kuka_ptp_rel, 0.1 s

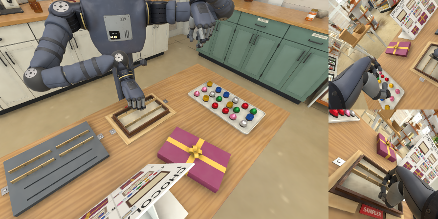R joints 64 24 -81 120 25 -90 70, 482 3 13, 15 -3 -99, 95 29 13, 0, tips 18 38 106, 20 52 108, 7 44 67, -10 41 59, -22 40 53. L joints 102 64 -66 125 82 -98 58, 452 245 264, 0 0 -100, -100 0 0, 22, tips 16 -21 106, 17 -73 108, 6 -44 74, -10 -40 66, -22 -39 60. Torso joints 643. Base. Camera 966 -67 515, -64 26 -72, 33 94 4

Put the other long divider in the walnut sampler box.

R: PTP_REL {A1 -0.13, A2 -0.09, A3 0.02, A4 0.03, A5 -0.20, A6 -0.42, A7 0.39}
L: GRIP(22.5)
